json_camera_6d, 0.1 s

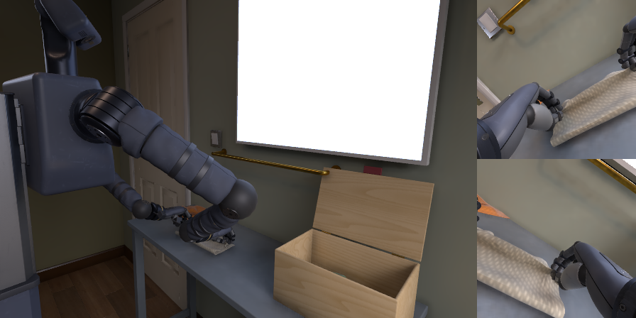R -60 318 1060, 23 77 59, 59 -60 55, 0, tips 15 45 122, 20 59 126, 4 56 125, -13 52 122, -27 53 109. L -219 295 1176, 42 82 39, -59 57 -56, 0, tips 17 -44 122, 22 -58 125, 4 -58 125, -13 -53 121, -27 -55 109. Camera 506, 1 -99 -15
{"right": {"position": [-0.060, 0.318, 1.060], "rotation": [-0.775, -0.217, 0.593, 0.586, -0.597, 0.548], "gripper": 0.000, "thumb": [0.015, 0.045, 0.122], "index": [0.020, 0.059, 0.126], "middle": [0.004, 0.056, 0.125], "ring": [-0.013, 0.052, 0.122], "little": [-0.027, 0.053, 0.109]}, "left": {"position": [-0.219, 0.295, 1.176], "rotation": [0.686, -0.006, -0.728, -0.595, 0.572, -0.564], "gripper": 0.000, "thumb": [0.017, -0.044, 0.122], "index": [0.022, -0.058, 0.125], "middle": [0.004, -0.058, 0.125], "ring": [-0.013, -0.053, 0.121], "little": [-0.027, -0.055, 0.109]}}

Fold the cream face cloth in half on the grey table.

{"right": {"position": [-0.059, 0.320, 1.062], "rotation": [-0.776, -0.216, 0.593, 0.585, -0.597, 0.549], "gripper": 0.000, "thumb": [0.017, 0.057, 0.117], "index": [0.020, 0.047, 0.121], "middle": [0.004, 0.051, 0.123], "ring": [-0.013, 0.053, 0.122], "little": [-0.027, 0.053, 0.109]}, "left": {"position": [-0.218, 0.297, 1.177], "rotation": [0.686, -0.005, -0.728, -0.595, 0.572, -0.564], "gripper": 0.000, "thumb": [0.017, -0.058, 0.116], "index": [0.021, -0.047, 0.121], "middle": [0.005, -0.053, 0.123], "ring": [-0.013, -0.053, 0.121], "little": [-0.027, -0.055, 0.109]}}
